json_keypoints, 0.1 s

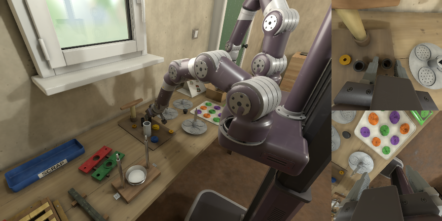R 252 -328 270, 0 1 -100, -73 -68 0, 94. L 618 -49 56, 61 -26 -75, -39 -92 0, 43. Base. Camera 41 639 666, 46 -71 -53, -83 -56 1
{"right": {"points": [252.6, -328.7, 389.7, 294.0, -289.3, 269.7, 210.3, -366.8, 269.6]}, "left": {"points": [545.3, -18.0, 146.3, 605.8, -77.5, 55.9, 630.4, -20.0, 56.1]}, "base": [0.0, 0.0, 0.000]}

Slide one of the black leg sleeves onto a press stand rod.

{"right": {"points": [252.9, -328.8, 389.6, 294.2, -289.4, 269.6, 210.5, -366.8, 269.6]}, "left": {"points": [545.3, -17.9, 146.2, 613.7, -59.1, 55.9, 622.5, -38.4, 55.9]}, "base": [0.1, 0.1, 0.000]}
